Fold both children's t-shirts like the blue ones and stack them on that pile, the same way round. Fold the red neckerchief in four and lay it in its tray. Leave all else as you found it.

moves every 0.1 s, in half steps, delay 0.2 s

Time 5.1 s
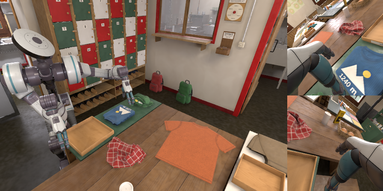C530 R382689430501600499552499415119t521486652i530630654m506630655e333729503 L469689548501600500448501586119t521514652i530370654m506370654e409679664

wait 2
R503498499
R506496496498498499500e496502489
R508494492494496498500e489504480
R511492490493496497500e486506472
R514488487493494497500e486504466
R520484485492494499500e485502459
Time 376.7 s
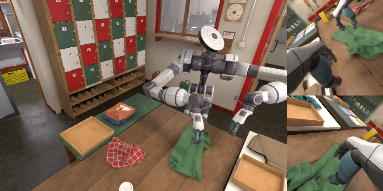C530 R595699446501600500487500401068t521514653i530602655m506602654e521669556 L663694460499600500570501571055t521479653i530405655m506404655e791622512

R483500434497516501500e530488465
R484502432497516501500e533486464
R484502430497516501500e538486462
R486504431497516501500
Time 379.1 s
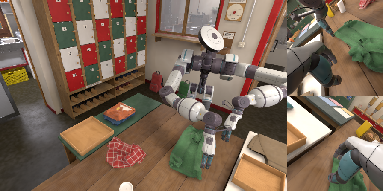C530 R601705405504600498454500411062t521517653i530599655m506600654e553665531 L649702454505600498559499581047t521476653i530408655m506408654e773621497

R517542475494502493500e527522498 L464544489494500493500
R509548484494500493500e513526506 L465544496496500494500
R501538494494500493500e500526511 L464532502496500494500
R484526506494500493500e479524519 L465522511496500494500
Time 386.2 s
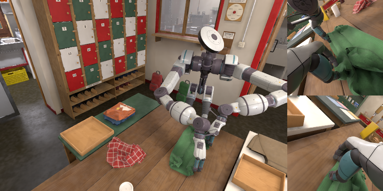C530 R590719409499600496468496405047t521524653i530592655m506592655e544673538 L625719457498600498559503580019t521461654i530422655m506422655e753632484

R500504500 L499504502
R500504500 L500504500
L500504500
R500504500 L500504500t500500499
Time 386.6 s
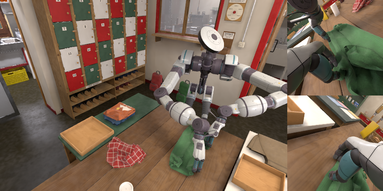C530 R590721409499600496468496405047t521524653i530592655m506592654e544674539 L625722457498600497559503580019t521461654i530422655m506422655e753633484

L500504500
hold
R500506500 Lt500501500
L500504500
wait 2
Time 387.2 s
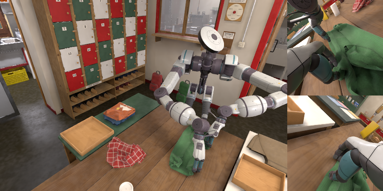C530 R590721409499600496468496405047t521525653i530592655m506592654e544674539 L625722457498600497559504580019t521462653i530422655m506422655e753634484

R501504498 L501504498t500505500i500496500m500496499
R503506497 L503504497t500510500i500491500m500492500
R507506494t501499500m499499500 L509504495t500515500i500486500m500490500
R512504492 L514504493t500517500i500483500m500489500
R516504489500498500500 L519504491t500515500i499485500m500493500
R518504488 L522504490t500512500
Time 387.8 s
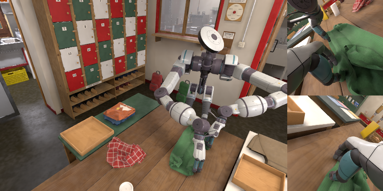C530 R590721409499600497468496405047t520524653i530592655m506592654e544674538 L626722457498600497559504580033t522469653i530415654m506415654e754634484

R519504486m500501500 L524504489t499508500
R522504485t503500500m501501500 L524504489t499501501i500496500
R522504485 L525506487t499492500i501502500m500501500
R521504487t503501500 L524506489t500487500i501506500m500502500
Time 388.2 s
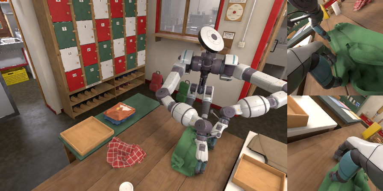C530 R594721407499600497469497405048t520523653i530592655m505591654e548673536 L630722455498600497559503580056t522482652i529402654m506408654e757634486

R522504485500498500500 L525506487t500488499i500507500
R520504485 L525504487i500505500
R520504485497498501500 L525504487t499495500i500504500m500503500
R521504487 L524504489t499499500i500502500
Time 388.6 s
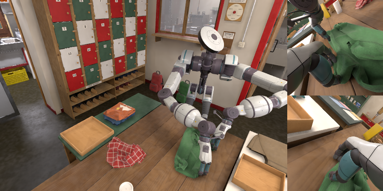C530 R598721405499600497469497405048t521523653i530592655m506592654e552673534 L634722453498600498559503580046t522474653i530405654m506410654e762634489

R519506486 L525504487
R519506486500500500500t502501501 L523504486i500501500m500502500
R519506486 L523504488t499502501m500501500
R516506487t502501501 L522506490
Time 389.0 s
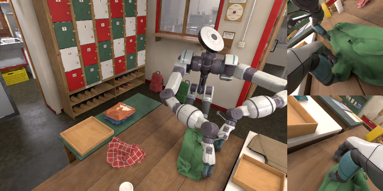C530 R602721401499600497471496404048t521523653i530592655m506592654e556673531 L640722450498600497559504580036t522467652i530409654m506413654e766634491

R513506490t502502500 L517506490
R511506494498498499500 L511506494
R506506496 L507506494m500501500
R502506496
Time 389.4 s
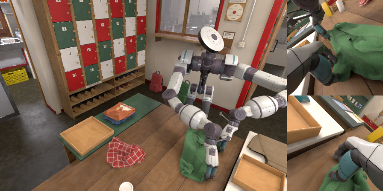C530 R605721399499600497471497404048t521524654i530592655m506592654e560672529 L644722449497600497560504580036t522468653i530409654m506414654e769634493

hold
hold
hold
R499498497t502500499m500501500
R496490498t502495499i500504499m500505500
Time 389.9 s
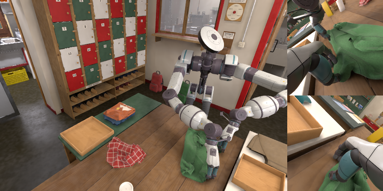C530 R606721399499600497472497404047t521524654i530592655m506592654e561672529 L644722448498600497559503580036t522468653i530410654m506415654e769634493

R494472499t501490499i500508499m500508500
R490458502t499489500i500510500m500509500
R491450507
R491452511e478476501
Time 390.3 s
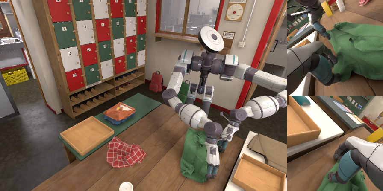C530 R605717399499600496472496404059t523518653i530597654m506598654e560671529 L644722448498600498559503580036t522468653i530410654m506415654e769634494

R488460519t499499500
R486470529
R485478546503500499500
R482478557
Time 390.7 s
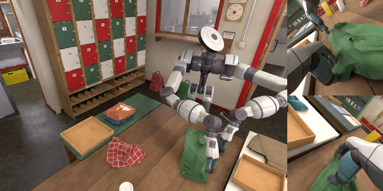C530 R603708402499600496472496404069t522513653i530602655m506602654e555667530 L644722448498600498559503580036t522468653i530410654m506415654e769633494

R481480570504500500500
R479484578
R479486585e437506545
R480488587
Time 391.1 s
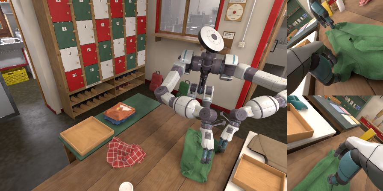C530 R599703415499600497472497404069t522513653i530603655m506602654e544669536 L644722448498600498559503580036t522468653i530410654m506415654e769633494

R483490586504502500500
R485494585
R489498580e455506544
R492502579504502500500
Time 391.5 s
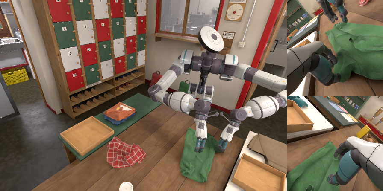C530 R595700434499600497471497404069t522513653i530603655m506602654e532671547 L644722448498600498559503580036t522468653i530410654m506415654e769633494

R496506581503504499500
R500510587503506499500
R504512591502506501500e470516544
R509516591500506500500e473514543
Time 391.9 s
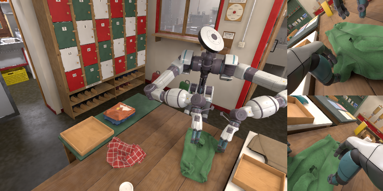C530 R594701451499600497469497405069t522513653i530603655m506602654e523674556 L644722448498600498559503580036t522468653i530410654m506415654e769633494

R509518585500506500500e476516540
R510524578502506501500e483518534
R509524560501506503500
R507526544
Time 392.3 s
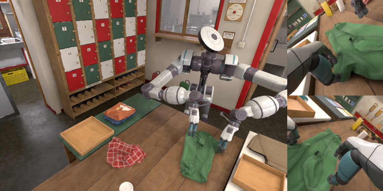C530 R595704470499600496465496407069t522513653i530603655m506602654e517678566 L644722448498600498559503580036t522468653i530410654m506415654e769633494

R504528526500504500500
R501532509
R502536501
R500534500502500501500
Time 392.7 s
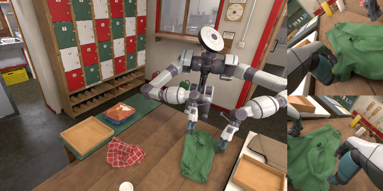C530 R596709478499600496462495408069t522513653i530603655m506602654e515681571 L644722448498600498559503580036t522468653i530410654m506415654e769633494

R500526500
R501516498
R501508498
hold
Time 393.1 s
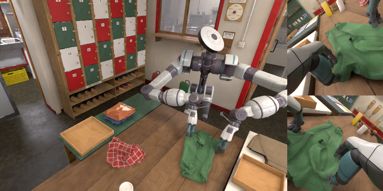C530 R596715478498600496461496408069t522513653i530603655m506602654e516685573 L644722448498600498559503580036t522468653i530410654m506415654e769633493

hold
R500502500
R502508501
R504516502
R506522502
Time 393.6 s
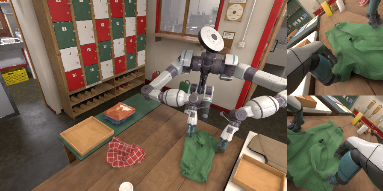C530 R596716478498600496461496408069t522513653i530603655m506602654e516685573 L644722448498600498559503580036t522468653i530410654m506415654e769633493

R507522503
R506516502
R502508501
R498504499
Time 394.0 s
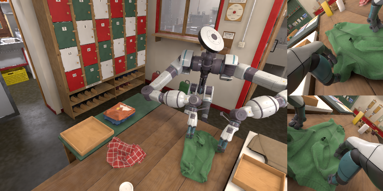C530 R598720479498600496462496408069t522513653i530603655m506602654e517687574 L644722448498600498559503580036t522468653i530410654m506415654e769633493

R498504499
R501504498
R501504498
R501504498t500501501
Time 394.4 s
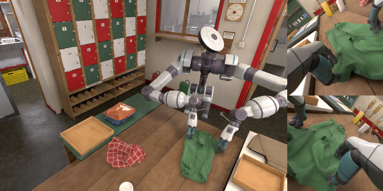C530 R597721479498600496461496408069t522513653i530603655m506602654e517688574 L644722448498600498559503580036t522468653i530410654m506415654e769633493

R500504500
R500504500
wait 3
R497504501
R493504506
R489504510500502500500
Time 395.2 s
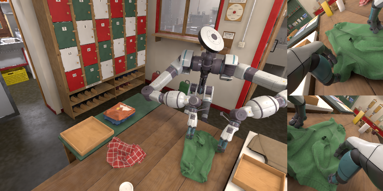C530 R598721479499600497461496408068t521514654i530603655m506602654e517688574 L644722448498600498559503580036t522468653i530410654m506415654e769633493

R486504513t499500499
R485504515499504502500
R484504517t499499499
R483504519500502500500
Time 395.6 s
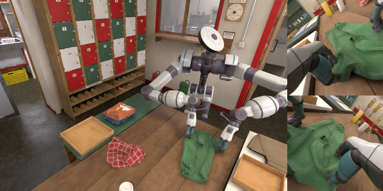C530 R596721481499600497461497408067t522515654i530603655m506602654e516688576 L644722448498600498559503580036t522468653i530410654m506415654e769633493

R481504518500502500500t499498500
R482504516500504500500
R482504516
R485504515500502500500t498499501
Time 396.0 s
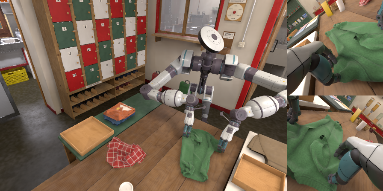C530 R592721484498600497459496409068t522514653i530603655m506602654e513688581 L644722448498600498559503580036t522468653i530410654m506415654e769633493

R488504512
R492504508499502502500
Rt499499500
R497506501
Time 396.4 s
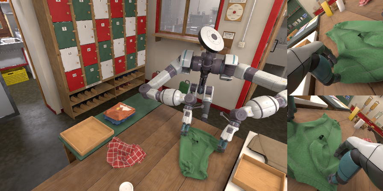C530 R589721487499600497457496410068t521514653i530603655m506602654e511688584 L644722448498600498559503580036t522468653i530410654m506415654e769633493

hold
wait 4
R500498500 L503498499
R500490500t499498500 L503490499
R500474500 L501474498
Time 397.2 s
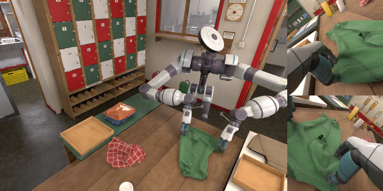C530 R589721488498600497456496410068t521514653i530603655m506602654e511688584 L644722448498600498559503580036t522468653i530410654m506415654e769633493

R500458500t500499500 L500458500
R500450500t501501500e496478485 L500450500e505474504
R498452499e494476484 L498450499t500505500m500495500
R496462494501494498500 L493460495501502498500t500507500i500499500m500493500
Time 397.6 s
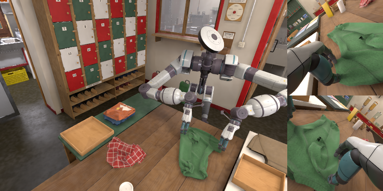C530 R589716488498600496456496410070t521512653i530603655m506602654e511686583 L645717448498600497559503580037t522469653i530410654m506415654e771632494

R495470487503490499500 L491472490501504498500t500506500m500494500
R496484489 L493484491
hold
hold
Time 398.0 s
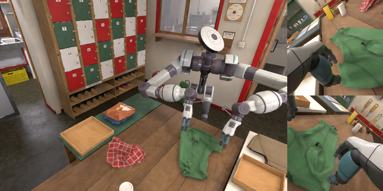C530 R588708487498600497460496408069t521513653i530603655m506602654e509682581 L644708447498600497561503580046t521475653i530409654m506409654e771628494

hold
hold
R492488479500494500500t500501500i500499500m500498500 L486488481502502501500t500497500i500501500m500502500
R482476455501488498500t500505500i500495500m500495500 L471478461503504499500t500494500i500504500m500505500
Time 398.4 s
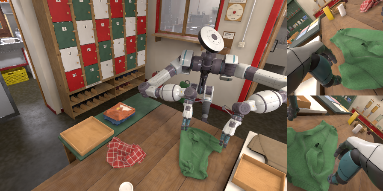C530 R588707486498600497461497408069t521513653i530603655m506602654e509681581 L644708446498600497561503579047t521476653i530409654m506408654e770627494

R475472437501484498500t500508500i500492500m500492500e494470484 L458474445503504499500t500490500i500507500m500508500e454480471
R472480429501484498500t500511500i500489500m500490500e497472481 L452480440503504499500t500489500i500510500m500510500e446480468
R469482421501484498500t500511500i500489500m500489500e503476477 L450482433500506500500t500489500i500511500m500511500e440484468
R468486417501486498500t500510500i500489500m500489500e507480475 L449486432500506500500t500501500i500499500m500501500e437490469
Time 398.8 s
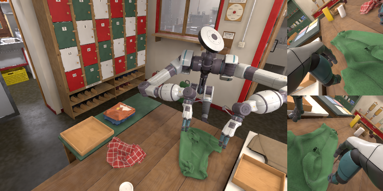C530 R585703478499600498467498406061t521517653i530598655m506598654e509678578 L639704440499600499563502578038t521470653i530412654m506413654e765625491

R471488416501486498500t500510500i500494500m500495500 L449488432500504500500t500497499i500502500m500501500e433492469
R472492418501484498500t500503500i500494500m500495500 L450492435501504498500t500499500i500501500m500502500
R473494421498484499500t500504500m500497500 L454496441500504500500m500505500
R477502427498484499500t500501499m500499500 L457502449497504501500t500497500i500504500
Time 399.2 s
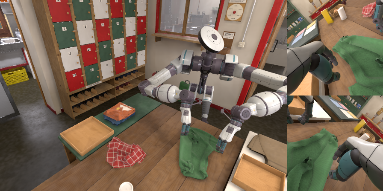C530 R579700461500600500478500403036t522529654i530585655m506585654e510673573 L628701426499600501565500576025t521464653i530418654m506419654e751622484

R480502426498484499500t500506499i500496499m500498500 L460502452497506501500t500499500i500501500m500501500
R481504422496484500500t499500500i500499500m499500500 L459504454497506501500t500495499i500503499m500501499e447506482
R482508420496484500500t500503500i500498500m500499500e520496463 L457508453497506503500t500499500i500502500m500501500e448504484
R484512421496484498500t500499500i500502500e525492463 L456510455i500501500
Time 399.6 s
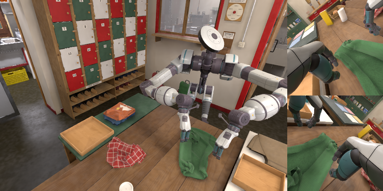C530 R574699447500600500488500401030t522533653i530582655m506583654e514670566 L619700415500600501568500574018t522461653i530422654m506424654e739623479

R481506422496484500500i500501500e527488464 L460510457497504503500t500497499i500502500m500502500
R487516429496482500500e530498465 L464514463497506501500t500501500i500500501m499500500
R490516437496482500500e528500471 L469518465497506501500m500499500
R492516447496484500500e524498475 L471516470497506503500m500499500
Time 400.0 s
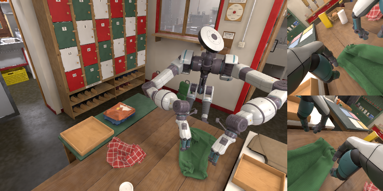C530 R570700430500600499500499400026t521535653i530581655m506582654e519668557 L610702406499600500570501571014t522459653i530424654m506424654e728625476

R493520460496490500500e519502480 L481522479
R495526472498494499500e516506487 L486522483
R500528480 L490526487
R499528487 L492528492
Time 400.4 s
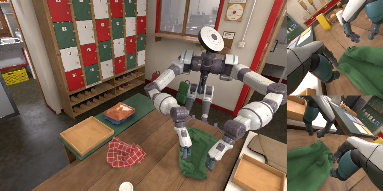C530 R568704417500600497512497401028t521534653i530582655m506582654e525668551 L604706398498600499574503567015t522459653i530424655m506424654e720629474

R499522491 L496522494
R500514496 L497512497
hold
hold
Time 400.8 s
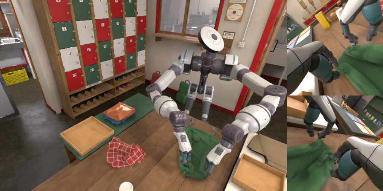C530 R567710414501600497513497401028t521534653i530582655m506582654e527669550 L602711396498600498574503568015t522459653i530424655m506424654e717632474

hold
hold
R500502500 L499504502
R503510499 L491510505
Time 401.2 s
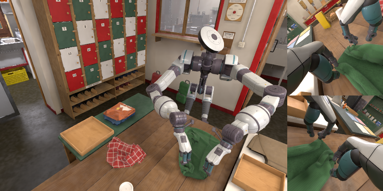C530 R568710414501600497513497401028t521534653i530582655m506582654e528670549 L602712396498600498574503568015t522459653i530424655m506424654e717632474

R507520499 L483518508
R507526499 L480524511
R504526500 L481524509
R503526499 L489522506
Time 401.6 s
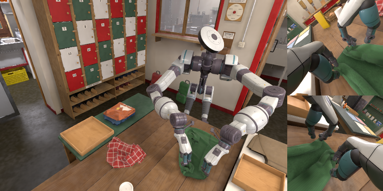C530 R569713413501600497513497401028t521534653i530582655m506582654e528671549 L600714397498600498574503568015t522459653i530424655m506424654e715633474

R502526501 L497522503
R500526500 L500524500
R500524500 L500524500i500500499
R500516500 L500512500
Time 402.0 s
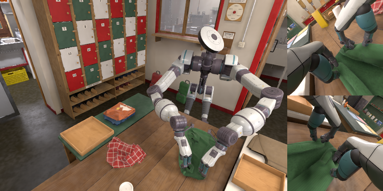C530 R569718413501600497513497401028t521534653i530582655m506582654e529673550 L598719398498600498574503568015t522459653i530424655m506424654e713636474

R500508500
R500506500 L500504500m500499501
L500504500t500497499i500502499
Rt500500501 Lt500493499i500505499m500501500
hold
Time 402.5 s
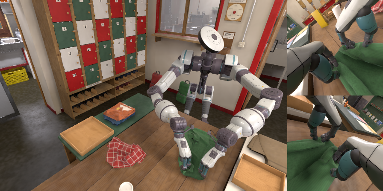C530 R569721413501600497513496401028t521534653i530582655m506582654e530675550 L597721398497600498574504568015t522459653i530424654m506425654e713638474

L500506500
Lm500501500
Lt500501500i500501500
Lt500502500
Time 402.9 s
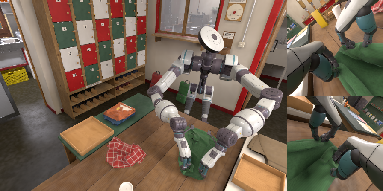C530 R569721413501600497513497401027t521535654i530582655m506582654e530675550 L597721398497600498574504568006t522454652i530428654m506427653e713638474

Ri501500500 Li500500501
Rt500499500 Lt500503501i500499501m500499501
Rm499499500
R496506498
R494506499500504500500
R488506502500506500500i499501500
R483506504500508500500
R476506505500512500500t499499500m501501500
